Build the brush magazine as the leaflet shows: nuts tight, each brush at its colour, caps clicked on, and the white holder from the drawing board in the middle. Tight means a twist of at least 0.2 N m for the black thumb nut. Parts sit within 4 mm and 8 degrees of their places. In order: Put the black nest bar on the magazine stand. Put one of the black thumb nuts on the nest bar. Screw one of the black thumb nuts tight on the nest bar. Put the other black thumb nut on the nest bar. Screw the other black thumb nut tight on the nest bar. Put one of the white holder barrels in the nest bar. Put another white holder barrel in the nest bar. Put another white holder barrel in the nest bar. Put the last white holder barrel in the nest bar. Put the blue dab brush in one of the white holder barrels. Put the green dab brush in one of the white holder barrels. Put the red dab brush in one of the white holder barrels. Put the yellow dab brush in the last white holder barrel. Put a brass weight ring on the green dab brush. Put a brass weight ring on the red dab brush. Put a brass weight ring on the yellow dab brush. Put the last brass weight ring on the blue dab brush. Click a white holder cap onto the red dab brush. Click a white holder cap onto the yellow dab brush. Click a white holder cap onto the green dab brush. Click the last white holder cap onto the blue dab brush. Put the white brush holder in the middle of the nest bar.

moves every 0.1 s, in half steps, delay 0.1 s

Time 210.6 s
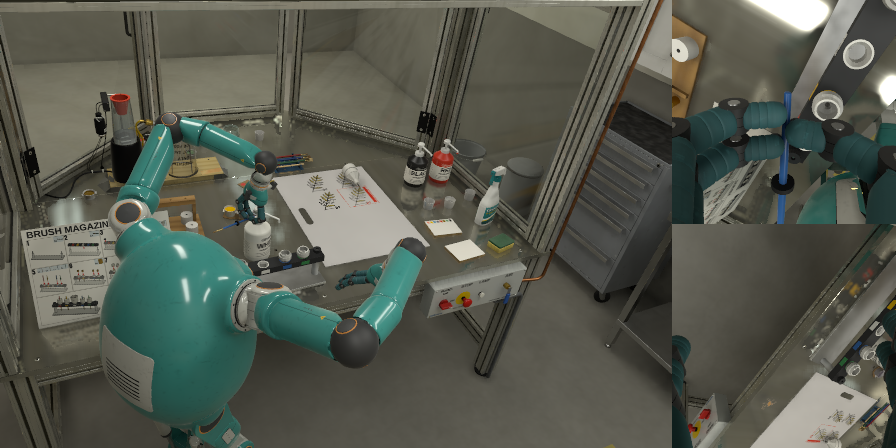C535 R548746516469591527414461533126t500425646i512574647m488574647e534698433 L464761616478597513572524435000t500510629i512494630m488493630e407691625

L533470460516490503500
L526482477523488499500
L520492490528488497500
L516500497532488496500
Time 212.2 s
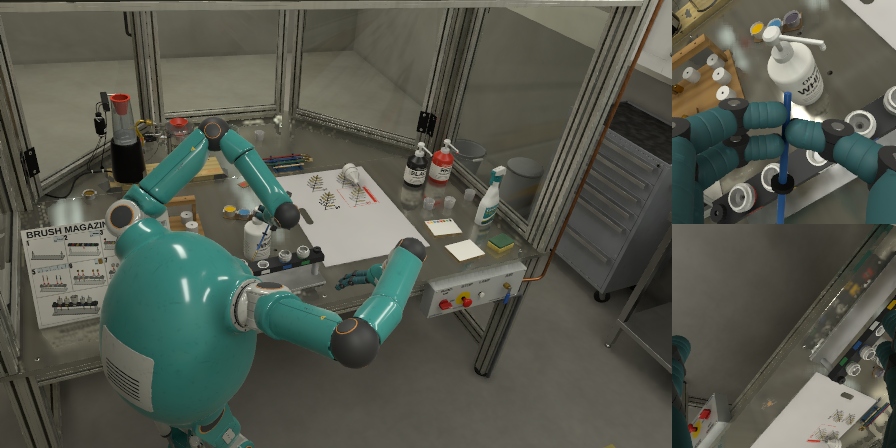C535 R549746516469591527414461533126t500425646i512574647m488574647e534698433 L481757610477557579592539499000t500510629i512494630m488493630e443680592

L515504501533494485500
L515506501533494485500
L515506501533496485500e541516443
L513504502533498485500e538512433
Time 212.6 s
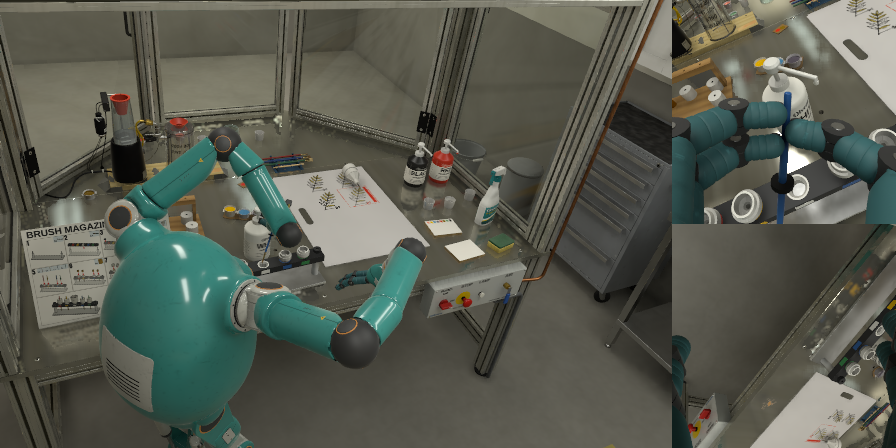C535 R549746516469591527414461533126t500425646i512574647m488574647e534698433 L485757611478538590596527512000t500510629i512494630m488493630e452682581

L513504502535498485500e537522440
L513504502535498485500
L513504502533500485500
L513504502529502486500
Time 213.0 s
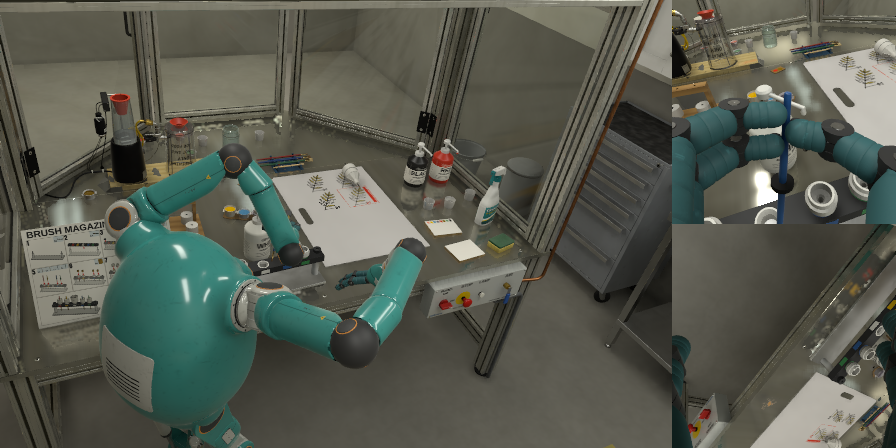C535 R548746516469591527414461533126t500425646i512574647m488574647e534698433 L488757611480516597598512518000t500510629i512494631m488493630e459689570

L511504501524502488500
L507504502518502490500
L504502501511500494500
hold
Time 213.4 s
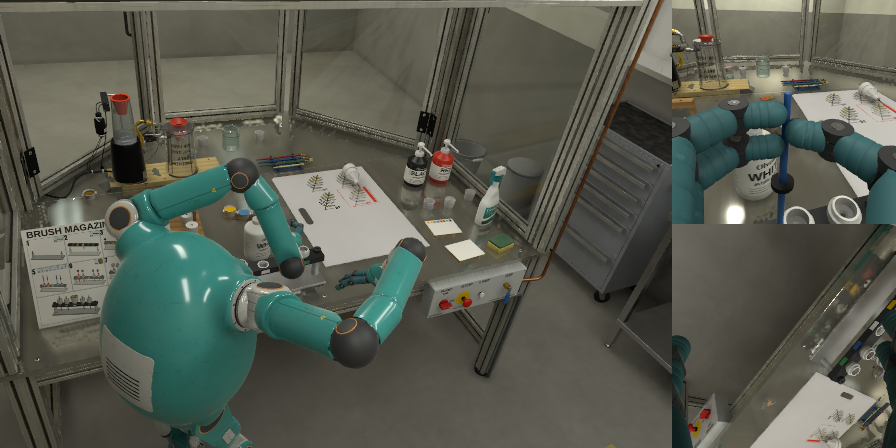C535 R548746516469591527414461533126t500425646i512574647m488574647e534698433 L490758612482501598598500518000t500510629i512494631m488493630e463694566

hold
L500500500
hold
L501502502
L504502513502500499500
L509502527
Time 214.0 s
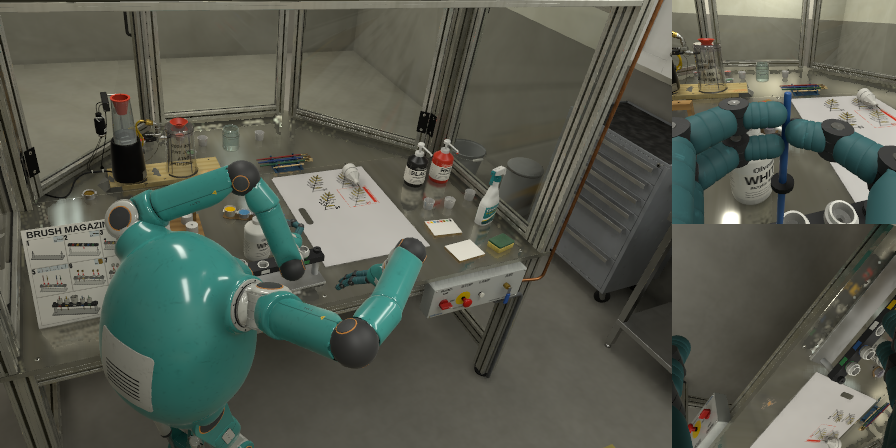C535 R548746516469591527414461533126t500425646i512574647m488574647e534698433 L490758612481500598598500519000t500510629i512494631m488493630e463694566

L513504540503500501500
L515508546
L510518532
L504526513
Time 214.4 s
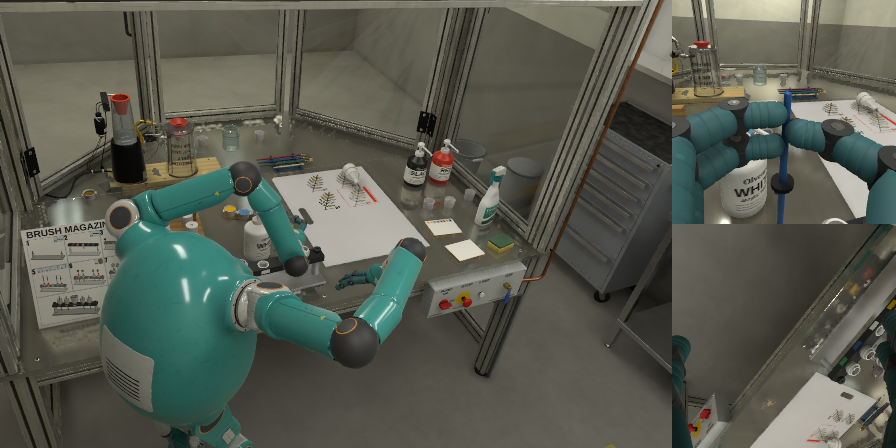C535 R549746516469591527414461533126t500425646i512574647m488574647e534698433 L493759620481498598598500519000t500510629i512494631m488493630e464698570

L503534501
L500536500
L500538500
L500542500
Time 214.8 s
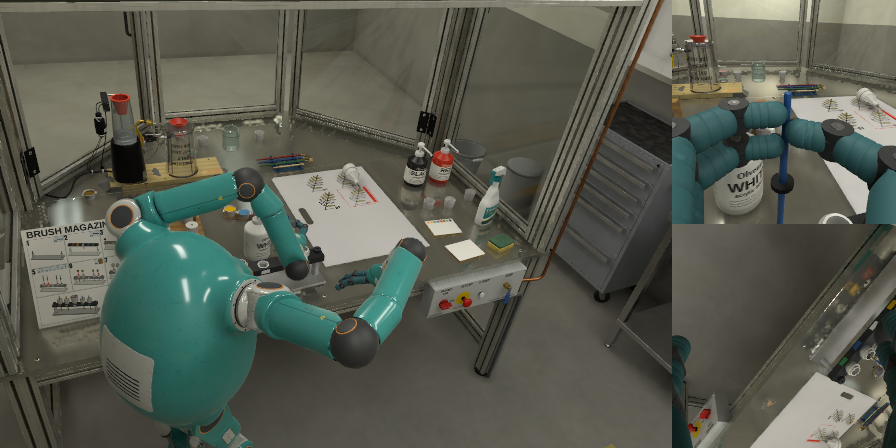C535 R549746516469591527414461533126t500425646i512574647m488574647e534698433 L493766621481498598598500519000t500510629i512494631m488493630e466704571

L500548500
L500554500
L500556500
L500556500e506556519
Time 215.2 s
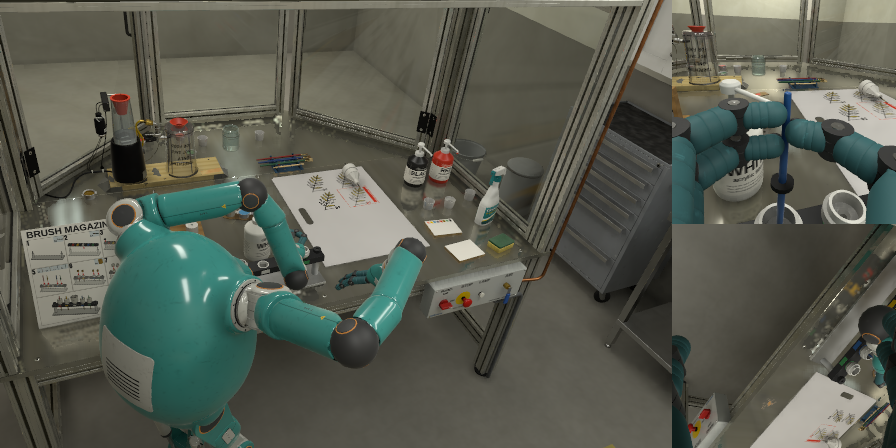C535 R548746516469591527414461533126t500425646i512574647m488574647e534698433 L493776621481498598598500519000t500510629i512494631m488493631e468712571

L500548500e503552522
L500540500
L499528498
L500518500
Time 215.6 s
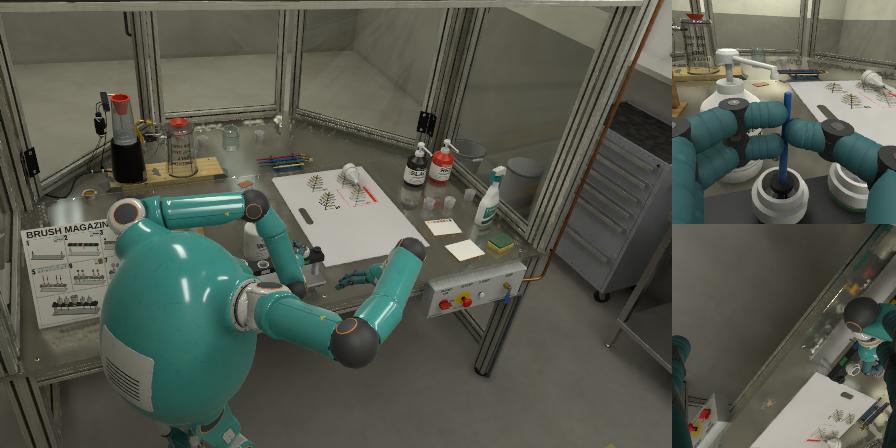C535 R548746516469591527414461533126t500425646i512574647m488574647e534698433 L493787621481498598598500519000t500509629i512494631m488493631e469723574

hold
L500502500
hold
hold
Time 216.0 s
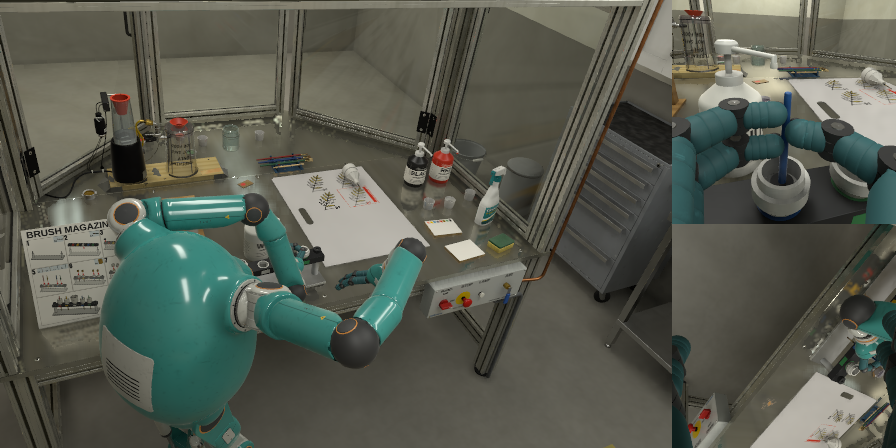C535 R548746516469591527414461533126t500425646i512574647m488574647e534698433 L493789621482498598598500518000t500509629i512494631m488493631e469724574

Lt500498498i500502498m500502499
L500500500t500501500i500501500m500501500
Lt500502500i500498500m500498500
Lt500503500i500497500m500497500
Lt500504500i500495500m500495500
Lt500505500i500492500m500492500
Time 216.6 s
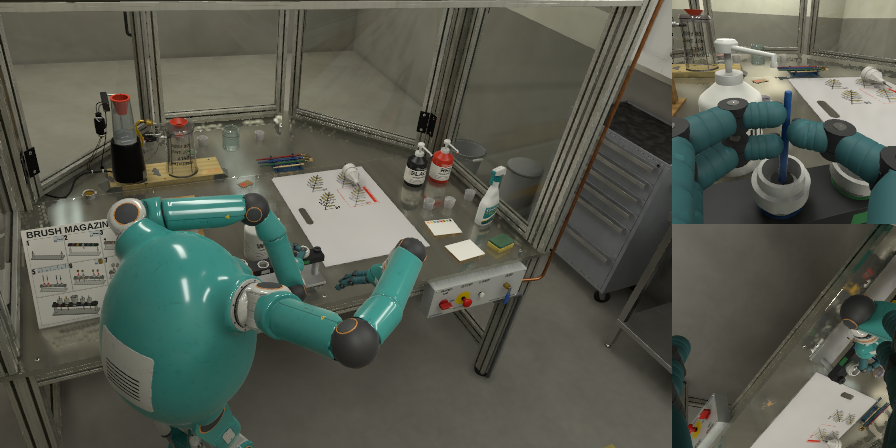C535 R549746516469591527414461533126t500425646i512574647m488574647e534698433 L493789621482499598598500518003t500512629i512492630m488491631e469724574

Lt500504500m500494500
hold
hold
hold
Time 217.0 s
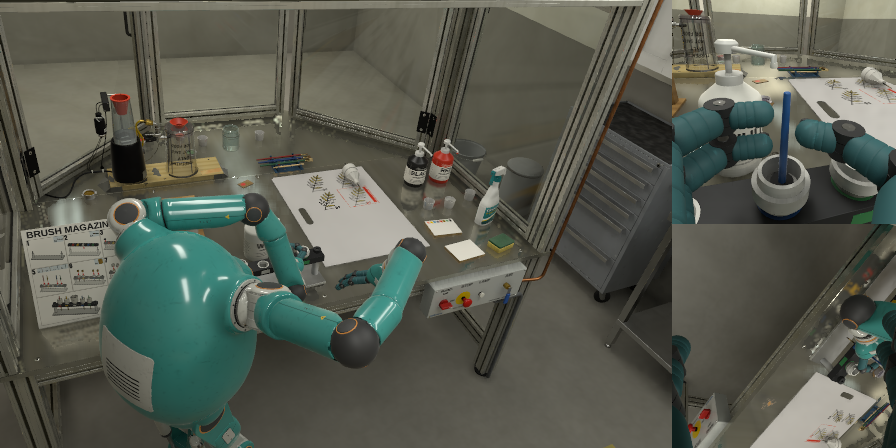C535 R548746516469591527414461533126t500425646i512574647m488574647e534698433 L493789621482498598598500518014t500516629i512485631m488485631e469724574

L502490487
L506478473
L507468462499500503500
L502462460495500504500
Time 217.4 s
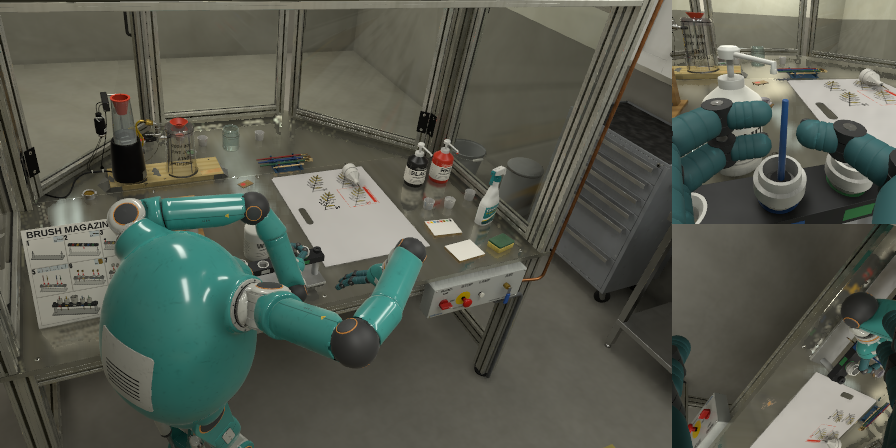C535 R549746516469591527414461533126t500425646i512574647m488574647e534698433 L494784616482499598598501518015t500516629i512485631m488485631e469720572

L493462477483500507500
L482464497474498510500
L474466510468500512500
L471470515466502513500
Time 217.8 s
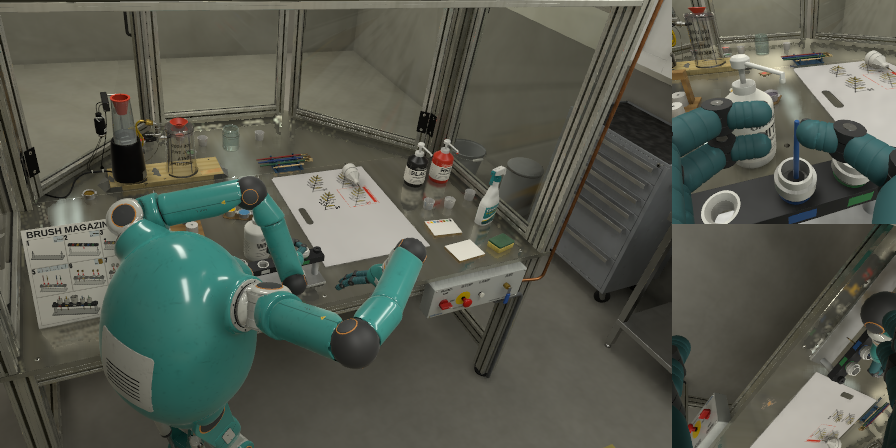C535 R549746516469591527414461533126t500425646i512574647m488574647e534698433 L491777614481514597598511517015t500516629i512485631m488485631e465706576

L470470518464502513500
L470470518464502513500
L472470517464504513500
L472470517464506513500
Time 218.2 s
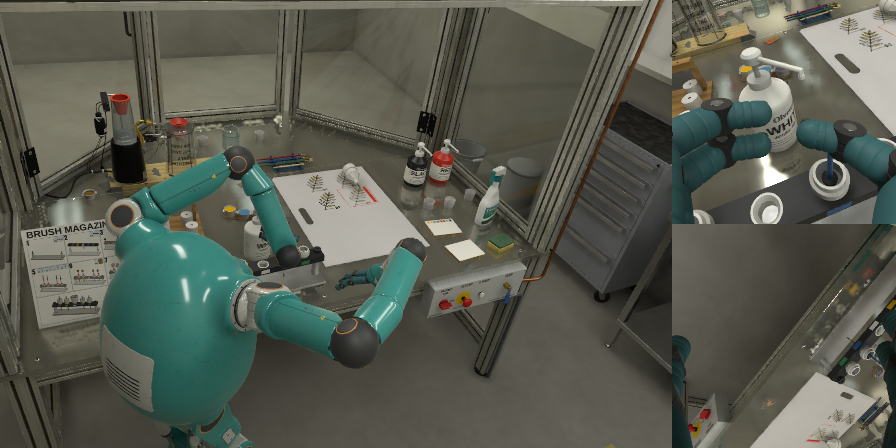C535 R549746516469591527414461533126t500425646i512574647m488574647e534698433 L485772617481535592597523511015t500516629i512485631m488485631e457694584

L471470520466506513500
L471468520466506513500
L470470518464508512500
L470470518464510512500
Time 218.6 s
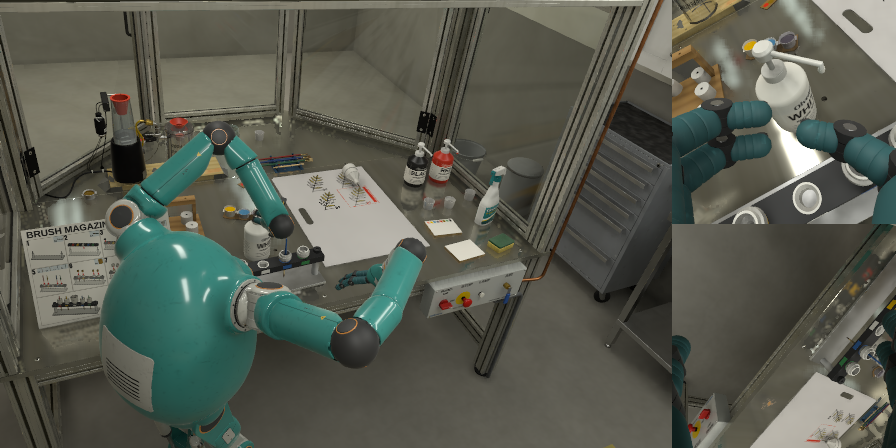C535 R549746516469591527414461533126t500425646i512574647m488574647e534698433 L478765621482559579594535496015t500516629i512485631m488485631e438680599

L471470520466510511500
L473470519465510509500
L473472519465512509500
L471472520467512508500
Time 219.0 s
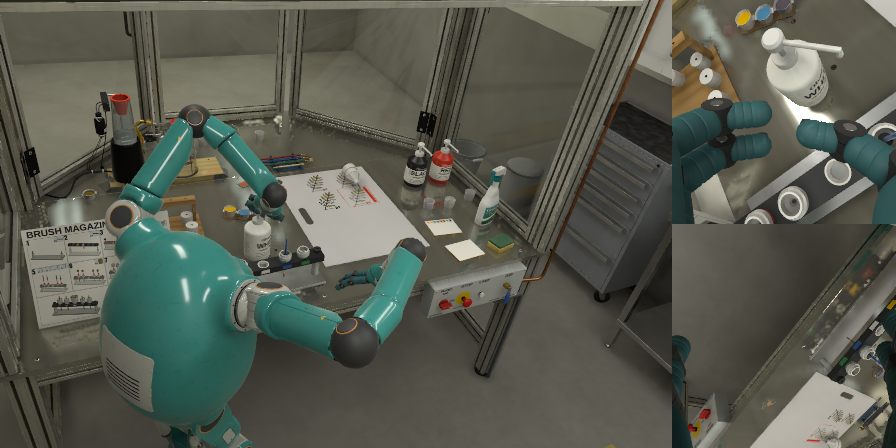C535 R549746516469591527414461533126t500425646i512574647m488574647e534698433 L471759625483576562590538478015t500516629i512485631m488485631e420676609

L471470520466512507500
L471470520464514505500
L471472520464516505500
L471472520466516505500
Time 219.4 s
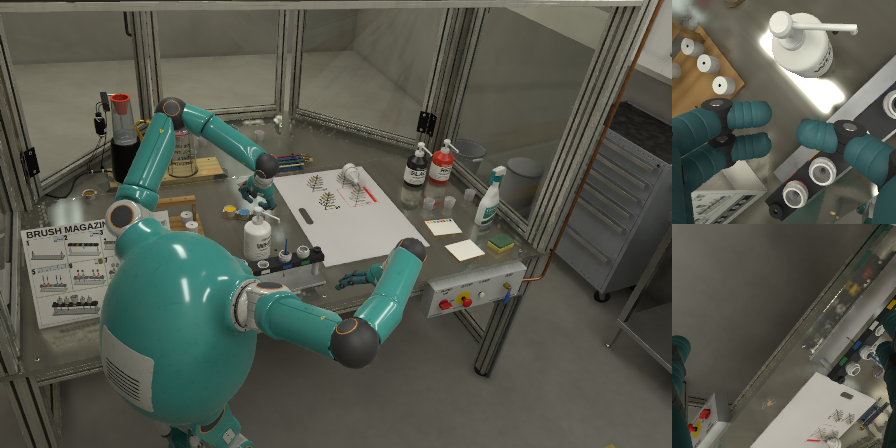C535 R548746516469591527414461533126t500425646i512574647m488574647e534698433 L465753629485590542585534459015t500516629i512485631m488485631e404677616

L471472520468516504500e444508516
L471472520467516502500
L471470520465516503500
L471472520465516501500
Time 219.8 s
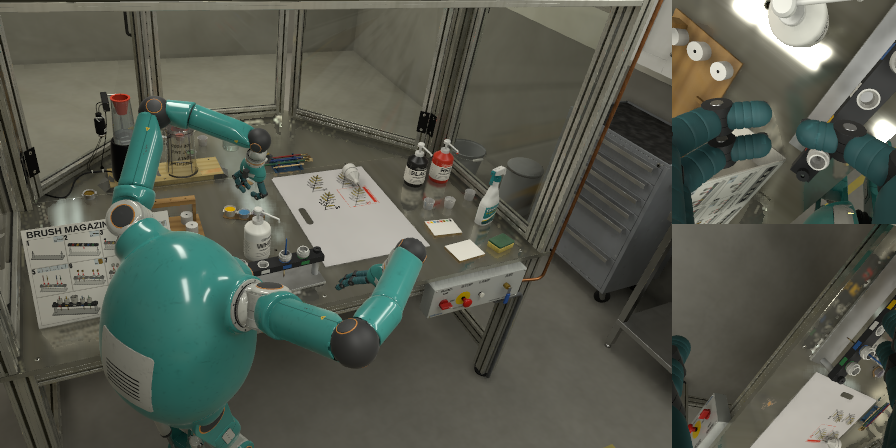C535 R548746516469591527414461533126t500425646i512574647m488574647e534698433 L458746633487597520578523442015t500516629i512485631m488485631e392680620

L473474519466516498500
L471472522468518498500
L471472522468518498500
L471474520467518496500
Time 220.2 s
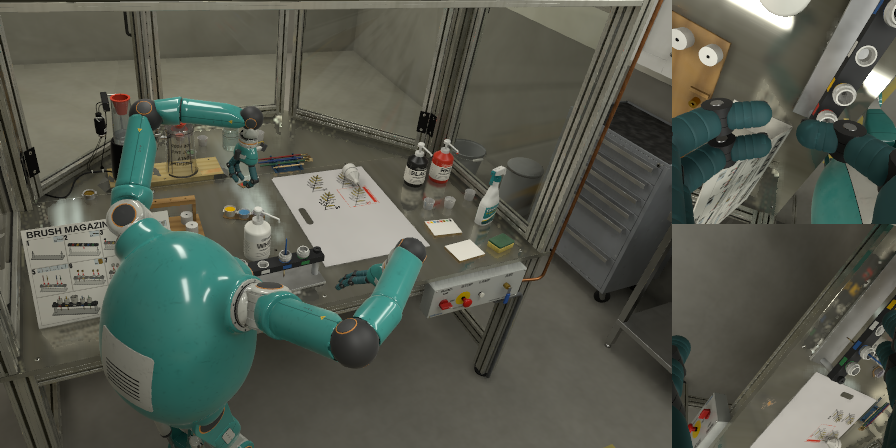C535 R548746516469591527414461533126t500425646i512574647m488574647e534698433 L453741636489599499571507430015t500516629i512485631m488485631e387684622

L468478519467518496500
L462484518471516495500
L452500515479514494500
L437518514486514496500e453518503
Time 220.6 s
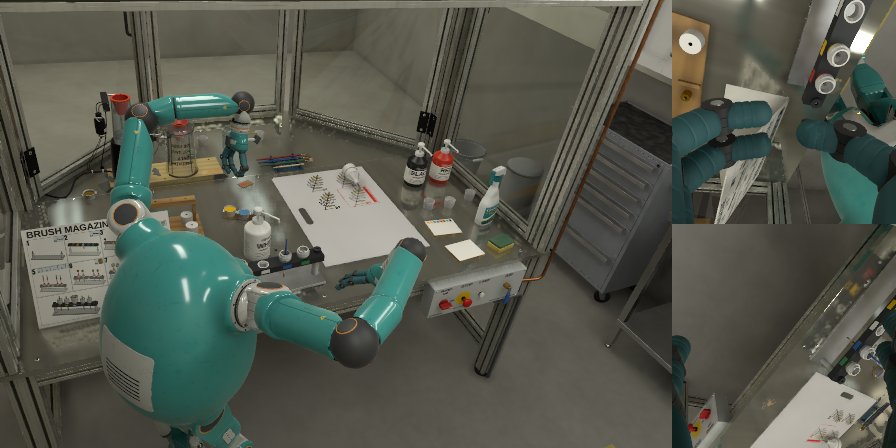C535 R549746516469591527414461533126t500425646i512574647m488574647e534698433 L444737640492597476560486422015t500516629i512485631m488485631e380690625

L423536510493514498500e434520496
L413548509499514496500e420526492
L408556508501514497500e416528487
L408558508503512497500e416530481
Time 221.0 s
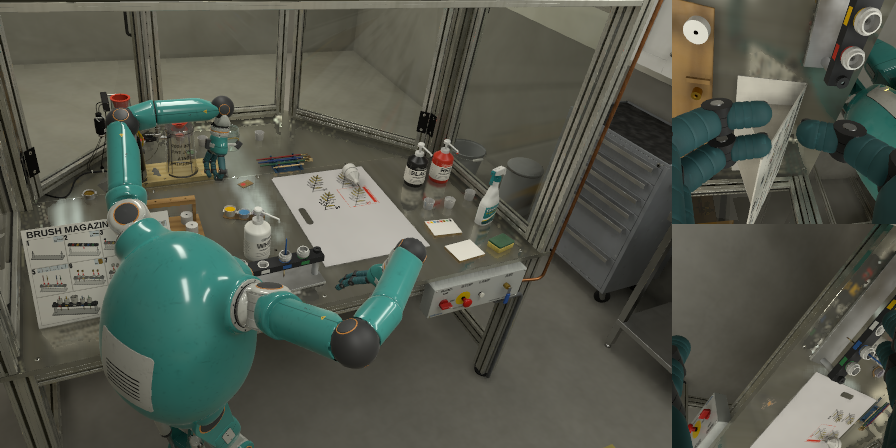C535 R549746516469591527414461533126t500425646i512574647m488574647e534698433 L425747642492596475551482416015t500516629i512485631m488485631e363695624

L408558508503512497500e419530476
L408554506503514497500
L408558506504514499500
L410556508503512497500
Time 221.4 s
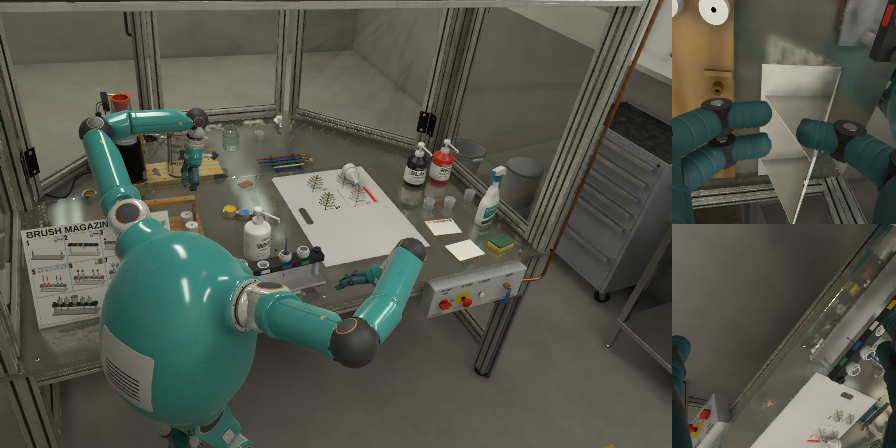C535 R549746516469591527414461533126t500425646i512574647m488574647e533698433 L405760644492597478542484411015t500516629i512485631m488485631e346702618

L410558508503512497500
L408558508504512499500
L408558506504514499500
L408558506503514497500
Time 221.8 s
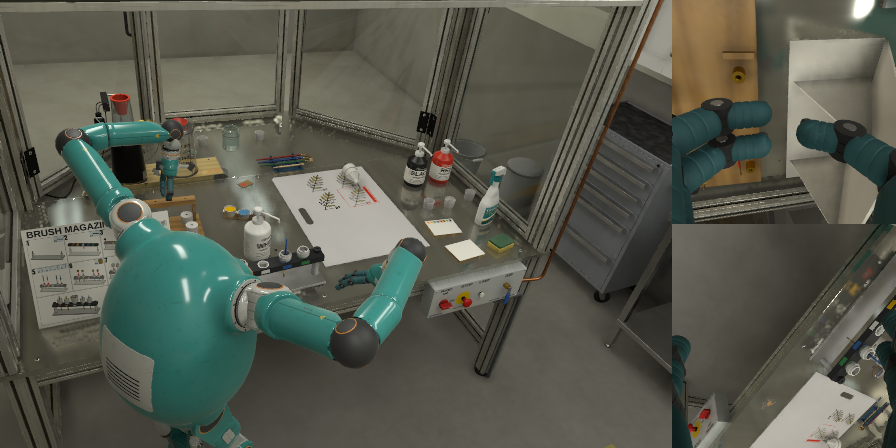C535 R548746516469591527414461533126t500425646i512574647m488574647e533698433 L385773646491598481533485407015t500516629i512485631m488485631e333708608

L408556508504512499500
L408556508504512499500
L408558508504514499500
L408558508504514499500
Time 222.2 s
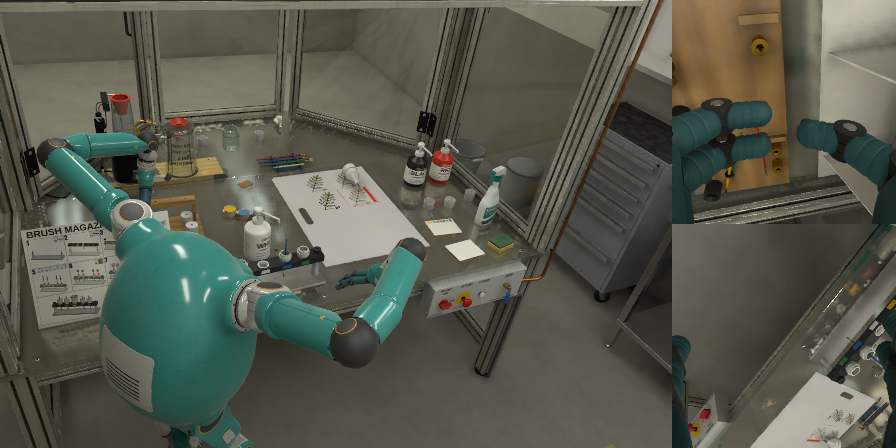C535 R548746516469591527414461533126t500425646i512574647m488574647e534698433 L364785647491598484523487404015t500516629i512485631m488485631e325711599

L408556506504512499500
L408556506504512499500e480510471
L408558508504514499500e484510478
L411556510504514499500e491506486
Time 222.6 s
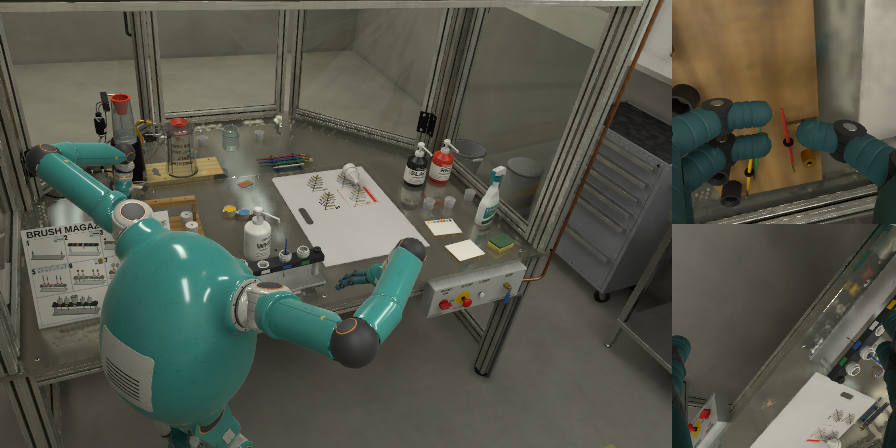C535 R548746516469591527414461533126t500425646i512574647m488574647e534698433 L344798649491599487513488402015t500516629i512485631m488485631e321713593

L418552507504512499500e496504493
L430544505502510499500
L451530505502506499500
L469518501502504499500
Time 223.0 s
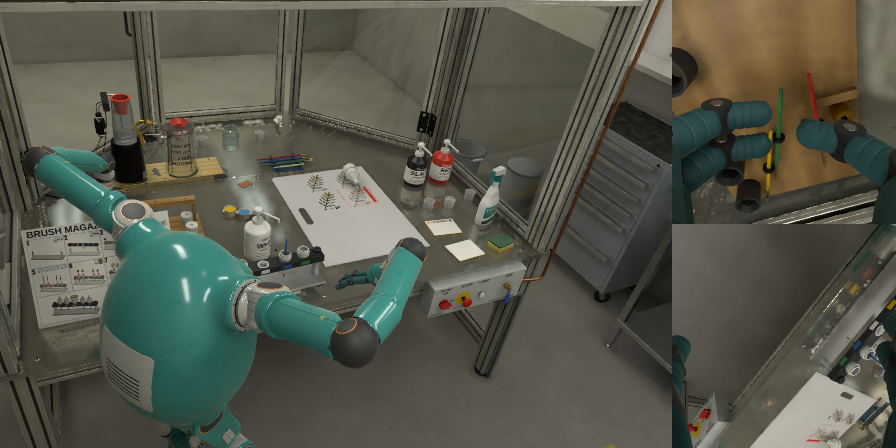C535 R548746516469591527414461533126t500425646i512574647m488574647e534698433 L329807650491599489506489401015t500516629i512485631m488485631e320713593

L485508500
hold
hold
hold
L496510499
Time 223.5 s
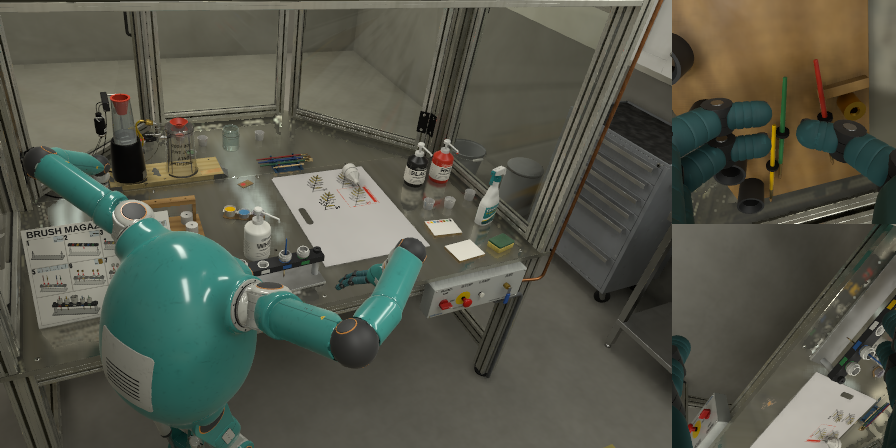C535 R549746516469591527414461533126t500425646i512574647m488574647e534698433 L327809650491599490505490401015t500516629i512485631m488485631e320713593

L489524497501500502500e509492514
L481542493
L476554491
L481556493
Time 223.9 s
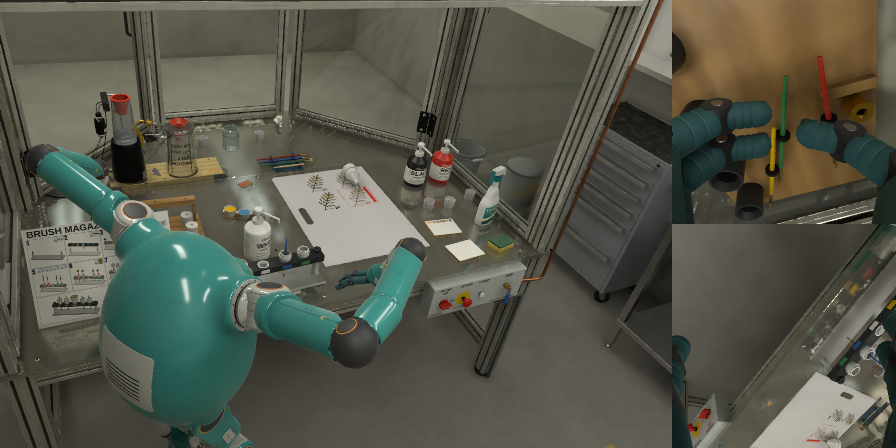C535 R549746516469591527414461533126t500425646i512574647m488574647e534698433 L324815649490599490505490401015t500516629i512485631m488485631e323712597

L488550495
L494542495
L497532497
L497522497
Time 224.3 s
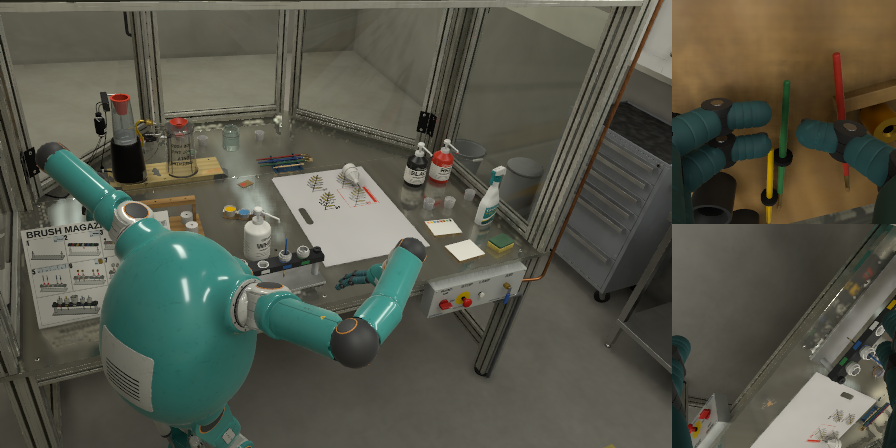C535 R549746516469591527414461533126t500425646i512574647m488574647e534698433 L321826648490599490505490401015t500516629i512485631m488485631e326714603

L499514498
hold
hold
L500500500
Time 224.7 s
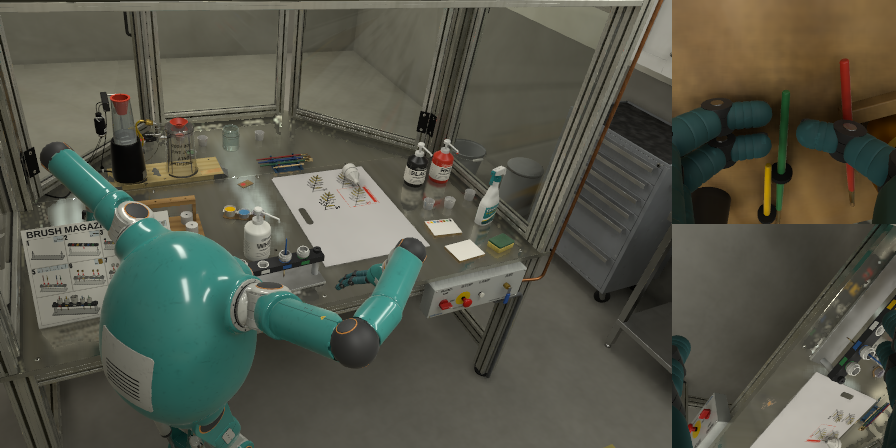C535 R549746516469591527414461533126t500425646i512574647m488574647e534698433 L321828648490599490505491401015t500516629i512485631m488485631e327715604

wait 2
L501502502
Lt500495500i500504500m500504500
L500502500i500505500m500505500
L500502500500498500500t500495500i500505500m500505500
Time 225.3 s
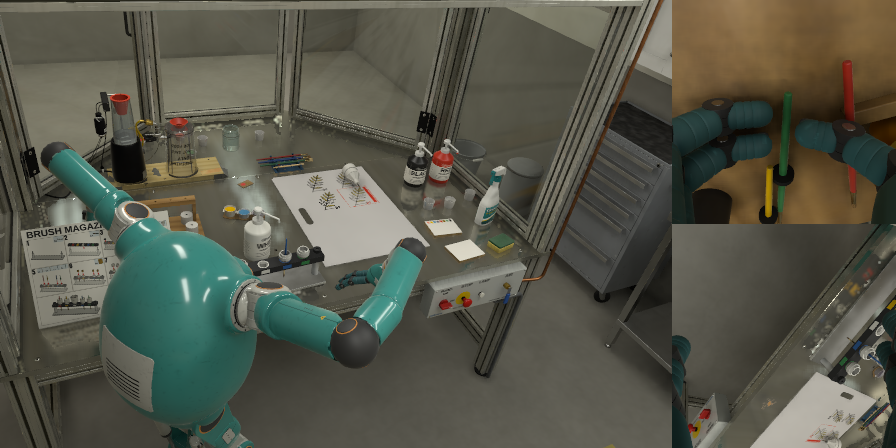C535 R549746516469591527414461533126t500425646i512574647m488574647e534698433 L321829648490599490505491401009t500513629i512487631m488487631e327715604

Lt500496500i500505500m500505500
Lt500497500i500505500m500505500
Lt500497500i500505500m500505500
Lt500500499i500501499m500501499
